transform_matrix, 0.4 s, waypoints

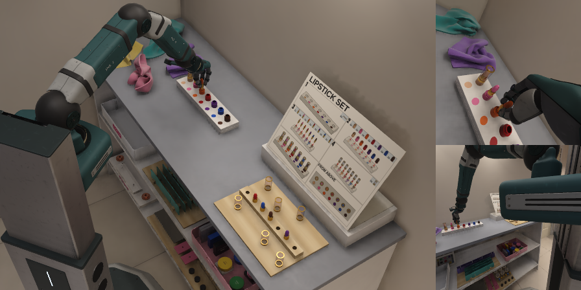R 728 -135 78, 3 -1 -100, 98 -22 4, 7, tips 15 36 124, 24 59 126, 6 58 125. Base. Camera -798 -753 1401, 66 24 -71, 35 -94 1
matrix: 0.217 0.976 0.035 0.728 0.976 -0.216 -0.011 -0.135 -0.003 0.036 -0.999 0.078; gripper: 0.007; thumb: 0.015 0.036 0.124; index: 0.024 0.059 0.126; middle: 0.006 0.058 0.125
base: 0.000 0.000 0.000

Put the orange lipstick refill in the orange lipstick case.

matrix: 0.218 0.975 0.034 0.728 0.976 -0.217 -0.012 -0.135 -0.004 0.036 -0.999 0.066; gripper: 0.000; thumb: 0.017 0.061 0.114; index: 0.021 0.047 0.120; middle: 0.005 0.045 0.118
